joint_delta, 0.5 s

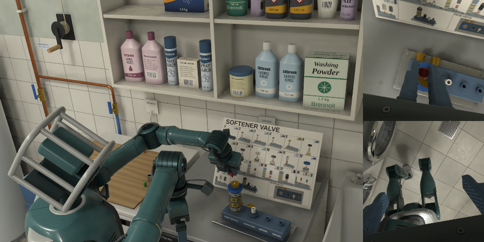R joints 152 42 -110 111 -41 98 -116, 311 -165 345, 0 0 -100, 0 -100 0, 110. L joints 102 33 -87 84 -111 104 93, 580 239 217, 33 37 -87, 74 -67 0, 15. Torso joints 361. Base. Camera 212 -1007 1092, 14 88 -45, 98 -20 -9

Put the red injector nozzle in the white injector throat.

R500500500500500500500500 L464347483311469433457495 B500500500
